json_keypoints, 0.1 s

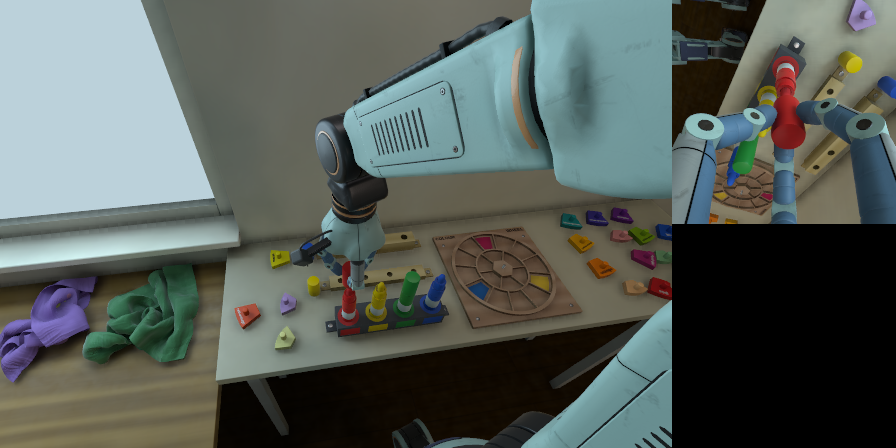R 306 4 199, -1 0 -100, 94 -33 -1, 20, tips 0 -15 146, 17 10 146, -17 10 146. Base. Camera 44 173 661, 59 -32 -74, -47 -88 0
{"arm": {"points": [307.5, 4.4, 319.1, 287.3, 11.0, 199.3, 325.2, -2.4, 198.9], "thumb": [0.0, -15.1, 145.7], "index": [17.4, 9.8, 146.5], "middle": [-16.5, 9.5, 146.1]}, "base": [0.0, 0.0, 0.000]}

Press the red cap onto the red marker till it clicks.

{"arm": {"points": [306.2, 4.4, 297.1, 293.1, 8.0, 177.2, 316.7, -0.4, 177.0], "thumb": [0.0, -1.1, 138.6], "index": [-4.5, -2.9, 133.8], "middle": [5.1, -0.1, 134.1]}, "base": [-0.1, 0.1, 0.000]}
